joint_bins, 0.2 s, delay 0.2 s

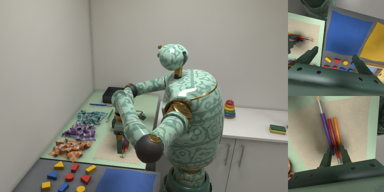R joints 85 4 -90 105 -145 115 152, 377 53 29, 0 -1 -100, -100 0 0, 28. L joints 130 79 -96 142 -112 121 -156, 329 296 203, 0 0 -100, -1 100 0, 110. Torso joints 227. Base. Camera 110 1235 857, 13 -91 -40, -99 -15 3

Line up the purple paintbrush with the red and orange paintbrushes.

130 130 129 131 130 130 128 65 128 128 128 128 128 128 128 255 128 128 128 128
